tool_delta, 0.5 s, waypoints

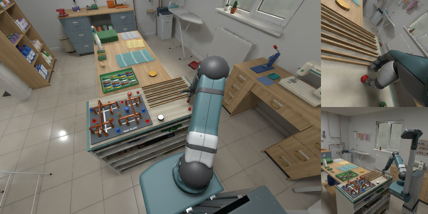R 236 727 690, 0 100 0, 21 0 98, 32, tips 15 23 124, 24 70 125, 6 70 125. Base. Head -21 51. Camera 792, 0 78 62, 100 0 0

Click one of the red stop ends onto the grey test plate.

R498495511500500500501t500500500i500500500m500500500 B500500500
